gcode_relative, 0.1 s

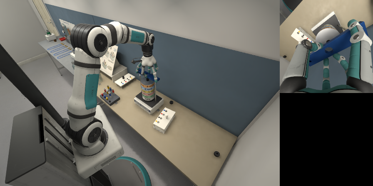R 560 252 1132, 0 -1 -100, 97 24 0, 40, tips 0 -29 146, 89 -31 145, 17 22 146, -17 22 146, -90 -29 145. Base. Camera 139 -397 1696, 33 64 -69, 85 -53 -9

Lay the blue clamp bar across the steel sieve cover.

G91 G1 X-1.0 Y0.9 Z-2.8 A0.0 B0.0 C0.0 S24.9
